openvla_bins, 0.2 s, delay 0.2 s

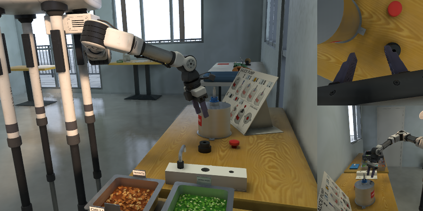R 183 30 1159, 33 88 34, 34 22 -91, 56. Base. Camera 467, -5 -97 -25

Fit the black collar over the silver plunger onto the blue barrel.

130 149 115 119 118 145 153 128 128 128
